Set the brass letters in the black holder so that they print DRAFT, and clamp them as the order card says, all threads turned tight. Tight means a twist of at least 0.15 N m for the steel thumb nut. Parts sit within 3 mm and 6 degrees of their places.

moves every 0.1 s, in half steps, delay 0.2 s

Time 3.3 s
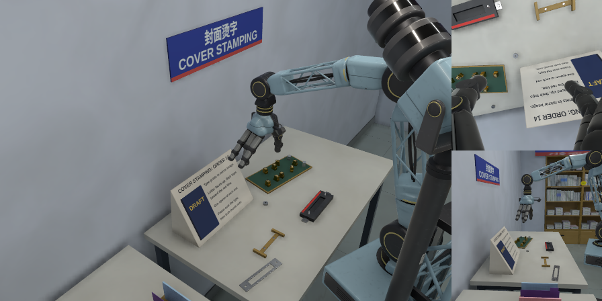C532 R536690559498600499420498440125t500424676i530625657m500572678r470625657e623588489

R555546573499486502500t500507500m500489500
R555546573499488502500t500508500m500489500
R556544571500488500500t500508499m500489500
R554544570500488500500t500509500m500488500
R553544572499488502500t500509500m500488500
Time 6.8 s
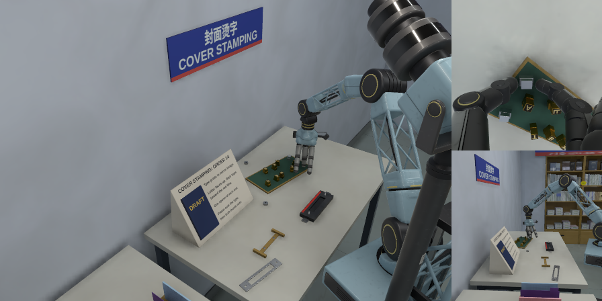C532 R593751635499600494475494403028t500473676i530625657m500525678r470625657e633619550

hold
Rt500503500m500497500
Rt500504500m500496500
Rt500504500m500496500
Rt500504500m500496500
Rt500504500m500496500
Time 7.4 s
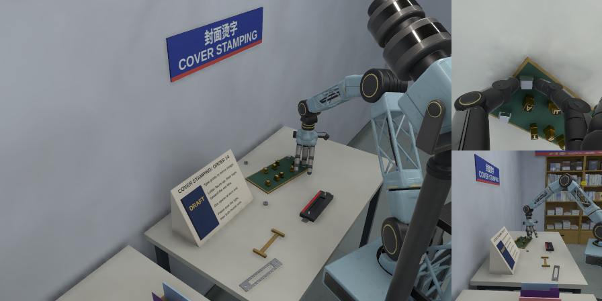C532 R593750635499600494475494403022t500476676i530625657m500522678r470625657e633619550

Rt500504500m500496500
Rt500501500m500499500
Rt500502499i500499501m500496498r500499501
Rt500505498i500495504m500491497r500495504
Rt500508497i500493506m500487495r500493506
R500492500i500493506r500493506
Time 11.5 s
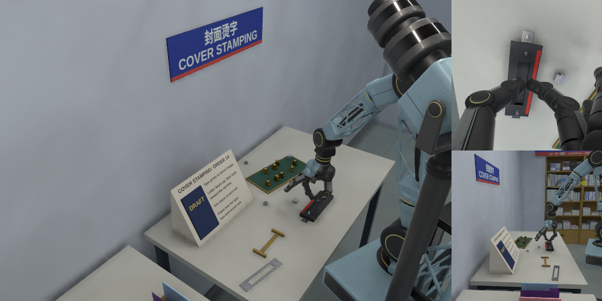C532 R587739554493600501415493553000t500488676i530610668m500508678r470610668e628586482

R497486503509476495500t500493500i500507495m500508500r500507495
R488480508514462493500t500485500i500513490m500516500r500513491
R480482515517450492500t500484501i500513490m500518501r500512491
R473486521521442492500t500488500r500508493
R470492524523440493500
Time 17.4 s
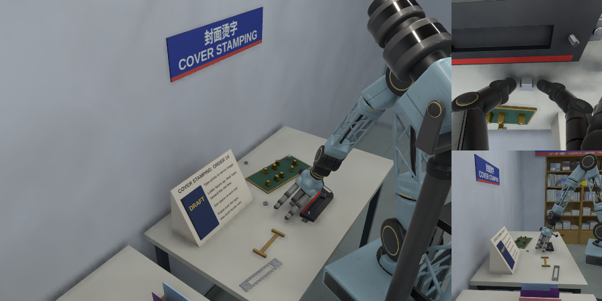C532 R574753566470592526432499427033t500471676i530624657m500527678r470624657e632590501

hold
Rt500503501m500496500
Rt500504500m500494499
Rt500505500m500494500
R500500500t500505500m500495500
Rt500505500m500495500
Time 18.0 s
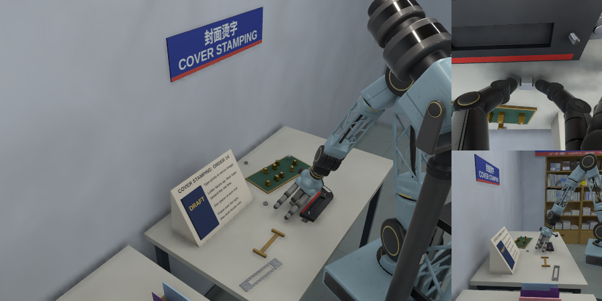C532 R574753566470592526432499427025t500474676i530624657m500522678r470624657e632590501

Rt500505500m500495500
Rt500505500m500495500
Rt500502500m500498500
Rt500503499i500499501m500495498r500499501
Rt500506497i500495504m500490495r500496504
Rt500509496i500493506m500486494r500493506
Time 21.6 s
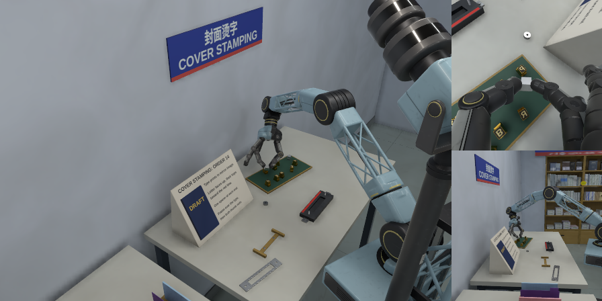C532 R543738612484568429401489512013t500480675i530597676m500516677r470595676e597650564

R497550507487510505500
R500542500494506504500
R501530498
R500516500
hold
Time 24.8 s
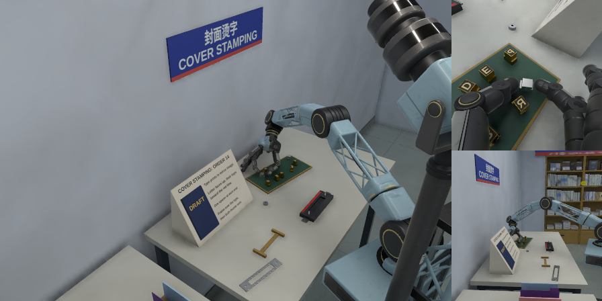C532 R541751615474557422404487523025t500475675i530603673m500523678r470601673e599663571

R501478498512500497500i500510492r500513490
R499484497522502495500t500499501
R500488496529504493500i500503497r500503497
R500488496535504491500t500499500r500502498
R500488496537504490500i500502498
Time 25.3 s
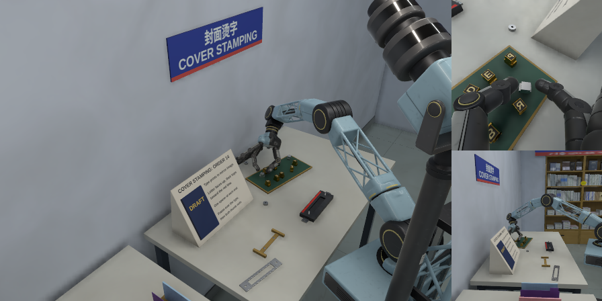C532 R541746615475566429404488523027t500474676i530623658m500524678r470623659e599651565

R500488496537504490500i500504496r500504496
R498488495535504489500
R499490493535504489500
R497490492536504488500r500504496
R498492490536502488500
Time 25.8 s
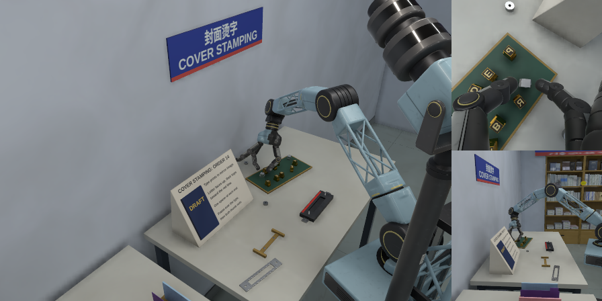C532 R541744614479586454403489524028t500473676i530622659m500524678r470622660e596631549

R496494489536502488500
R496498489536504488500
R496498489534504489500
R495500491529502489500
R496502494524502491500
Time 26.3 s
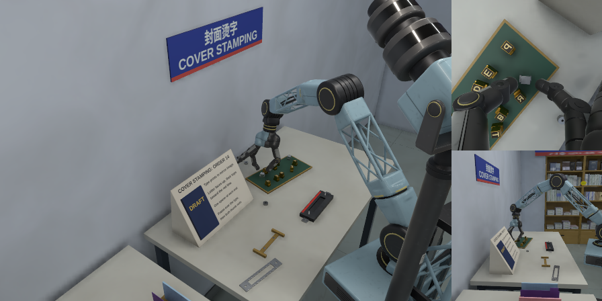C532 R540743613487598484403491524028t500473676i530622659m500524678r470622660e592617532

R496502494518502493500
R499502497513502495500e481490470
R499500497509500495500
R498500499
hold
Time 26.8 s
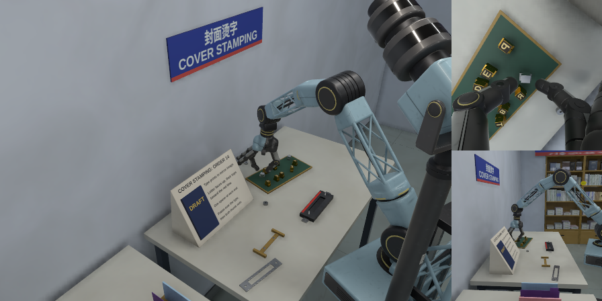C532 R540744612493600501403493524028t500473676i530622659m500524678r470622660e588613523

hold
hold
R502516501499504502500
R503532503499508502500
R501536503499508502500
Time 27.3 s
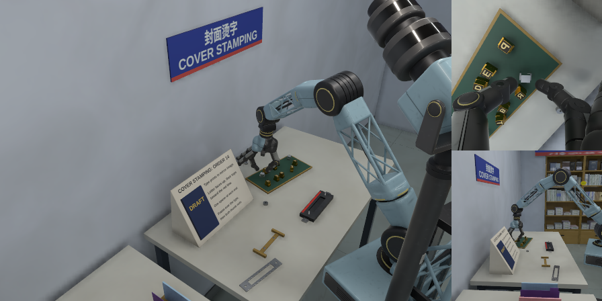C532 R539744612494600502403494524028t500473676i530622659m500524678r470622660e587614523

R499524502
hold
R500504500
hold
hold
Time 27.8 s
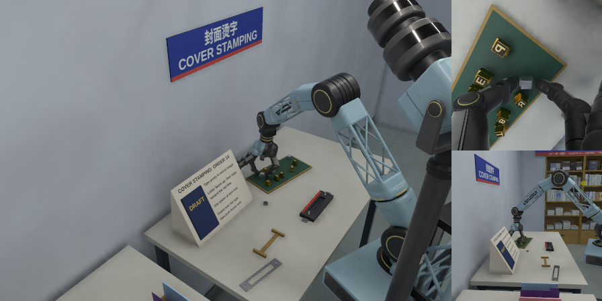C532 R540750612493600502404493528028t500473676i530622659m500524678r470622660e586616525

Rt500501500i500503497m500498500r500503497
Rt500504500m500495500
Rm500495500
Rt500504500i500503497m500495500
Rt500504500m500495500
Rt500504500m500495500
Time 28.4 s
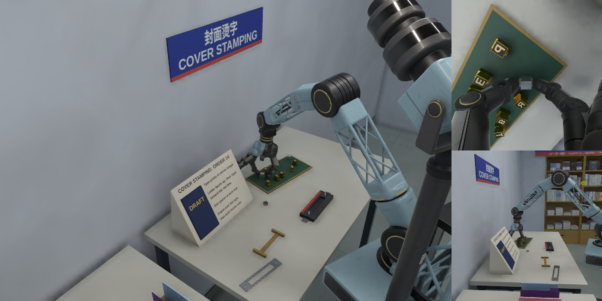C532 R539750612493600502404493528019t500477676i530621660m500519678r470621660e586616525

Rt500504500m500495500
Rt500502499m500495498r500503497
Rt500505498i500500499m500491496r500500499
Rt500508497i500496503m500487494r500496503
R502498501i500493505r500494505
R502486501t500509497i500494504m500487495r500494504
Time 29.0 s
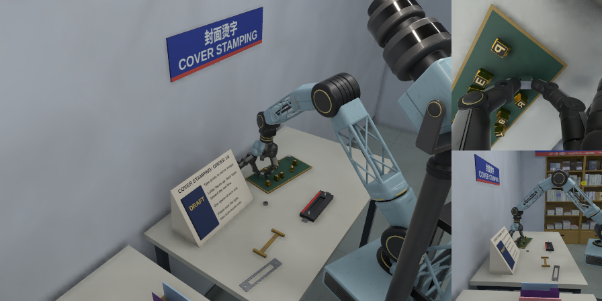C532 R539750612493600502404493528014t500479676i530618663m500516678r470618663e586616525

R501470498i500497502r500496503
R505448494500502500500r500497502
R514436482498506499500i500502499r500495503
R538444454498512499500r500497502
R560464424497514501500r500497502
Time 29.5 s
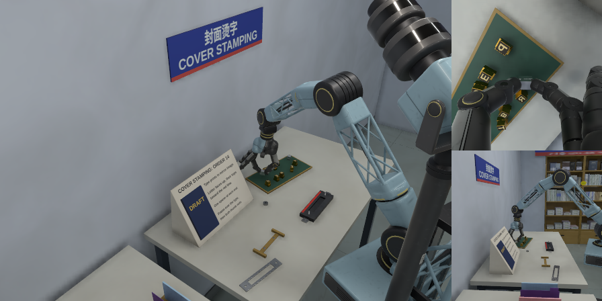C532 R540742612493600502405493529013t500479676i530606672m500515678r470610669e589611521

R572482407499516502500r500497502
R575492404498516499500r500498501
R576500403498516499500
R576500403498516499500
R579500402496516500500r500498501
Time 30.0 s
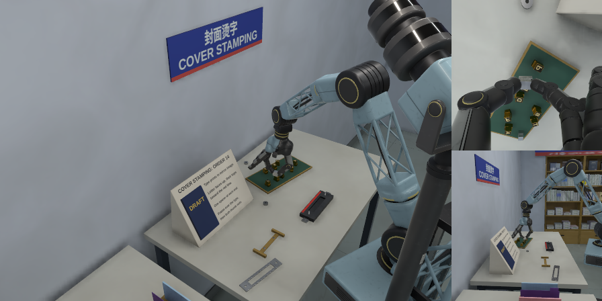C532 R556736590492600502410492542013t500479676i530608670m500515678r470605672e604597503

R576500403496516500500
R577500405498516499500
R575500406498516499500m500488496r500497501
R567510414496514498500
R556522429496512498500r500497501
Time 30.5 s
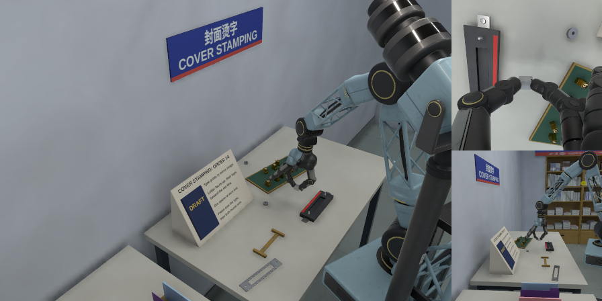C532 R577736565491600503417491555013t500479676i530608670m500515678r470603673e622587485

R536534455498508499500r500496502
R519540476498506499500r500495502
R508538492
R503528499
hold
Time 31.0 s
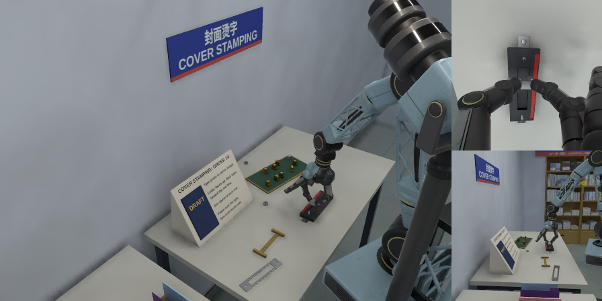C532 R587744551492600502422492562013t500479676i530608670m500516678r470596676e625586483

R500504500
hold
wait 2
R498502499
R495508496
R495510496497498501500
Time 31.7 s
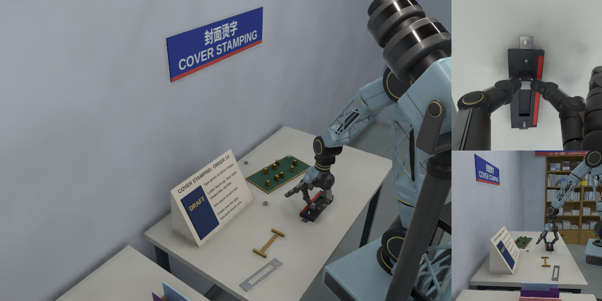C532 R587746551492600502422492562013t500479676i530608670m500516678r470595676e623587484

R497510497
R500508500500500500500
R500506500
R498502499
R499502497503500497500
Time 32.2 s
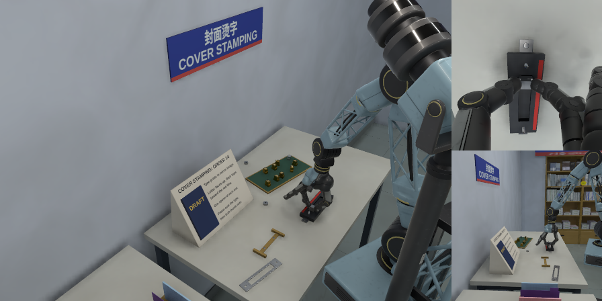C532 R586749551492600501422493562013t500479676i530608670m500516678r470595676e621588486

R497500497506500496500
R497500497
hold
hold
hold
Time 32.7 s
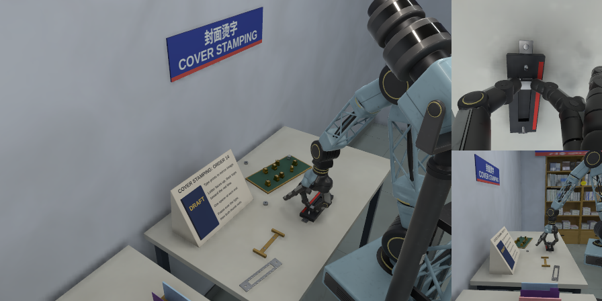C532 R586749550493600504422492562013t500479676i530608670m500516678r470595676e621587485

Rt500504499m500494498
Rt500501500m500499500
Rt500499500m500501500
hold
Rt500498500m500500499
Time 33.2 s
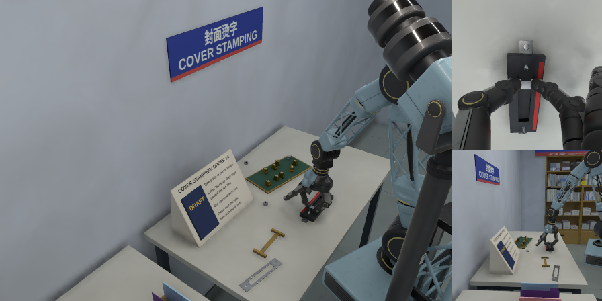C532 R586749550493600504422492562015t500479676i530608670m500517679r470595676e621587485

Rm500501500
Rt500494500i500501499m500505500r500502499
Rt500492500i500508494m500508500r500515492
Rt500492500m500506500r500517491
Rt500493500i500511492r500516490
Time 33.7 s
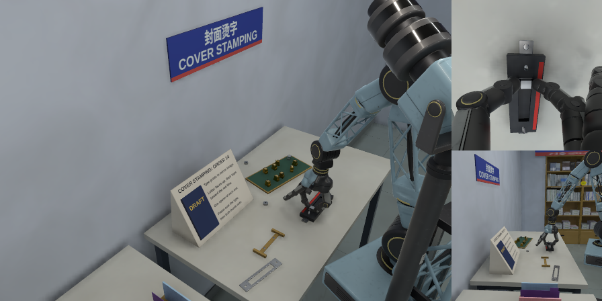C532 R586749550493600504422492562021t500476676i530608670m500520678r470596675e621587485

R500492500t500495500i500510492r500515489
R500478500i500508493r500513490
R499460508500498500500t500501500
R492444523500492500500t500504500i500502498r500505496
R484446552500488500500t500505500i500504496
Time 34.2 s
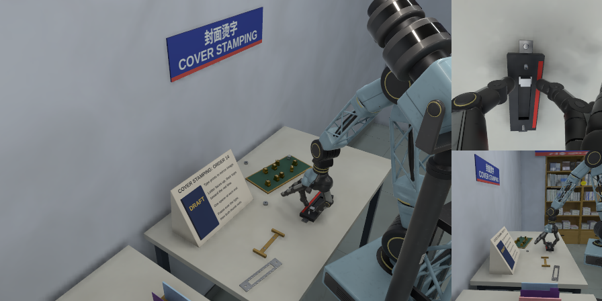C532 R586746550493600504422492562034t500468676i530622659m500525678r470621660e624586482

R473464586500484500500e465512530
R465486614499482497500
R461496623501480498500
R465500622500480500500i500505496
R465500622502480501500
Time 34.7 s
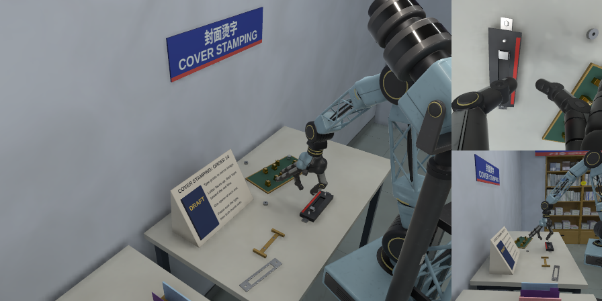C532 R580736570494600503414493551029t500473675i530621660m500525678r470625657e616590491

R463502623502482501500i500503497
R463500622502482501500
R463500622501480503500
R463502622501480503500e462552580
R465502618504482502500
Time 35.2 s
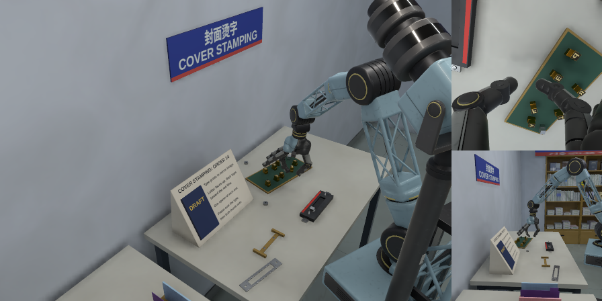C532 R570736602494600501406494534029t500473675i530625657m500525678r470625657e604601514

R465504614504482502500
R471508601502484501500
R477520582502486501500
R483526554502490501500
R490528528
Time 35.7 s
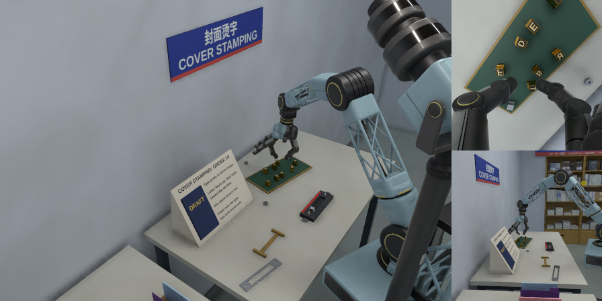C532 R562737631494600500402494518029t500473675i530625657m500525678r470625657e596617534

R499520513504498502500
R501510503
hold
R498500499500500500500
hold
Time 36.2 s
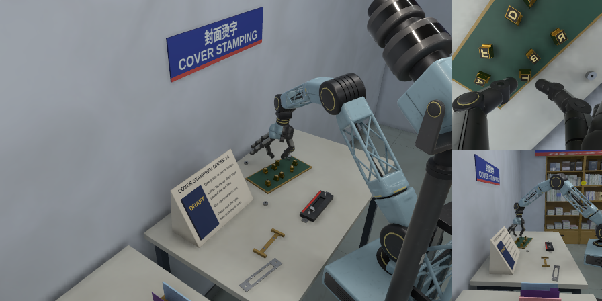C532 R560743637493600501401493514029t500473675i530625657m500525678r470625657e596620538

hold
R500516500
R500532500502498501500
R501534498
R501522498
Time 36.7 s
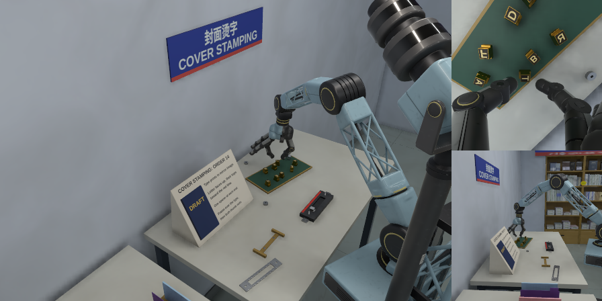C532 R560745637493600501401493514029t500473675i530625657m500525678r470625657e595622539

R501510498
hold
hold
hold
Rt500501500m500497499
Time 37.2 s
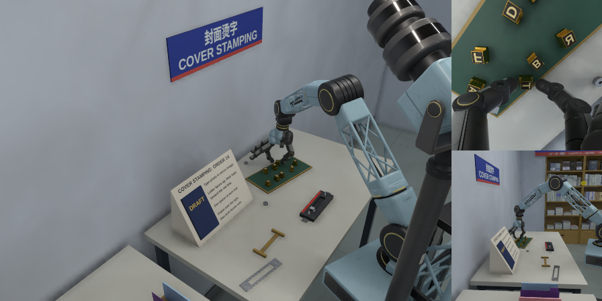C532 R560749637493600501401493513029t500473675i530625657m500525678r470625657e595622540

Rt500504500m500494499
Rm500494500
Rt500504500
Rt500504500m500496500
Rt500504501m500495500
Rt500504501m500495500
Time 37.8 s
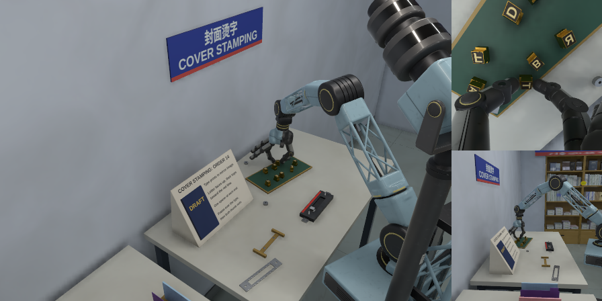C532 R560749637493600501401493513019t500477675i530625657m500519678r470625657e595622540

Rt500499500m500498499
Rt500503498i500497502m500494497r500498502
Rt500506497i500493506m500489495r500493506
R500498500t500508497i500493506m500487495
R500486500t500508497i500492506r500492506
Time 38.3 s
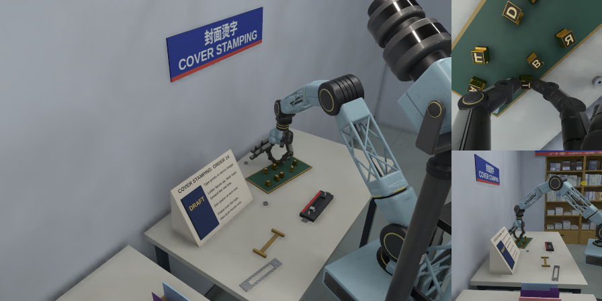C532 R560749637493600501401493513014t500479676i530623658m500516678r470624658e595622540

R500470500i500492506r500492506
R503448493500504500500i500492506r500492506
R506438481498508499500t500508497i500492505r500492505
R520446445497512501500i500492505r500492505e514450445
R533464412497516501500i500492505r500492505
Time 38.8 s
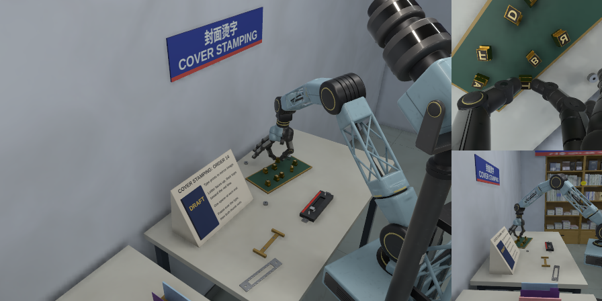C532 R561741636493600502401493515013t500479675i530611667m500515677r470611668e597618536

R540480391500520500500i500492505r500492505
R540492386498520499500i500492504r500493504
R542500385498520499500
R542500385498520499500i500496502
R540498384496520500500i500497501
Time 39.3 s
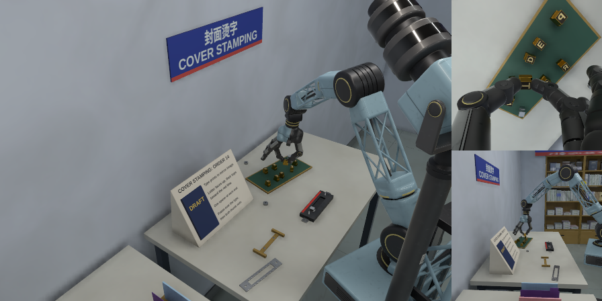C532 R569735611492600502405492531013t500479675i530599674m500516678r470600675e604601515

R542498385496520500500
R542498385498518499500
R542498385498518499500
R540500386496520500500
R540504391496520500500
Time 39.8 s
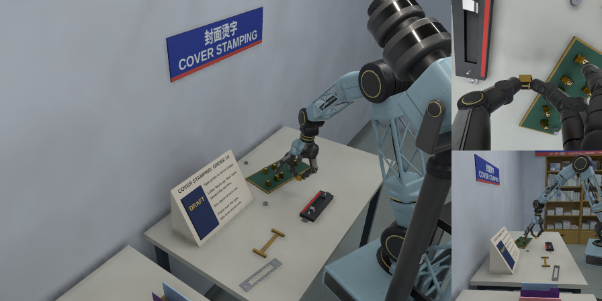C532 R580735581492600503412491547013t500479675i530595676m500516678r470599675e617590493

R537514403498518499500
R529526419498514499500
R517538451496510498500
R508542477498506499500
R502536495
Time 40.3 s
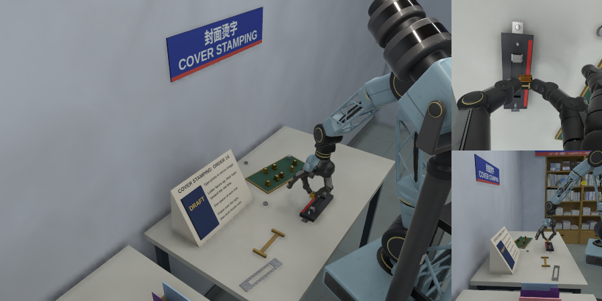C532 R589739555491600503421491561013t500479675i530595676m500516678r470599675e627586481

R501526498
R502512501
hold
hold
hold
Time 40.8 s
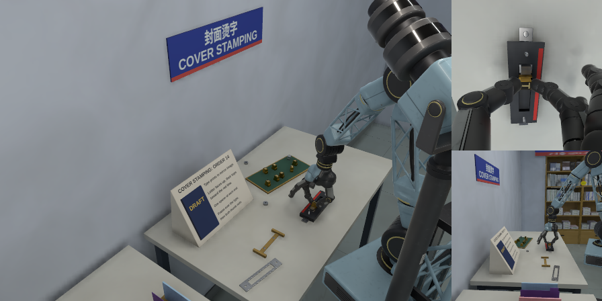C532 R589746554492600503422492562013t500479675i530595676m500516678r470599675e624587485

R498500499
R496502498501500498500
R496504498502498496500
R496506498
R499508497
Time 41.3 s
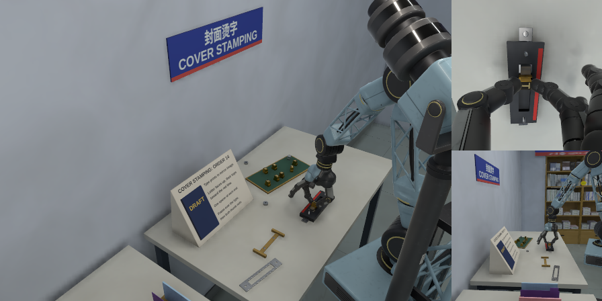C532 R589746554492600503422492562013t500479675i530595676m500516678r470599675e623587485

R499510497
R499510497
R499508497503500497500
R499504497506500496500
hold
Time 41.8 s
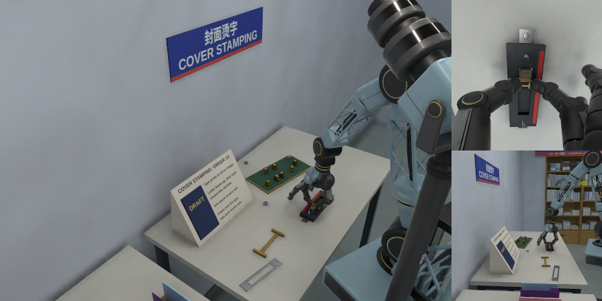C532 R588749553493600504422493562013t500479675i530595676m500516678r470599675e621588486

R500500500503500499500
hold
hold
hold
hold
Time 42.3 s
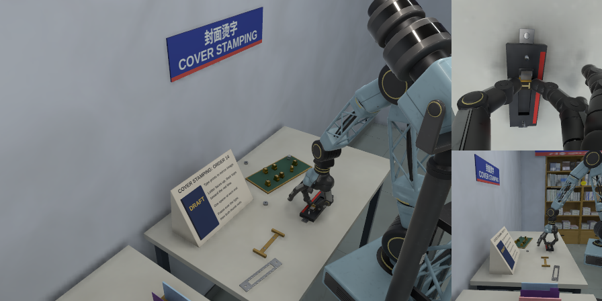C532 R588749553495600507421492561013t500479675i530595676m500516678r470599675e621587485

Rt500505499m500494498
Rt500501500m500499500
Rt500499500m500501500
hold
Rt500499500
